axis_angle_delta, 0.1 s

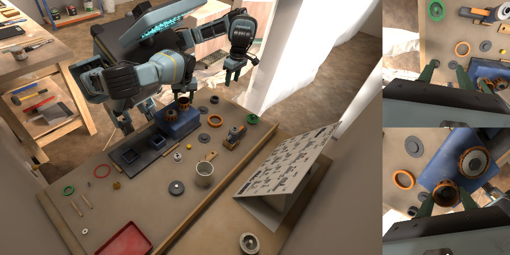R 337 22 154, 0 0 -100, -57 -82 0, 58. L 457 218 236, 1 0 -100, -9 -100 0, 51. Base. Camera 874 -552 835, -43 52 -74, 73 68 5

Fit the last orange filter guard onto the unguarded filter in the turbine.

right position: 0.0 0.0 -1.7; rotation: 0.81 -0.58 0.01 0.1; gripper: 5.6
left position: 0.0 0.0 0.0
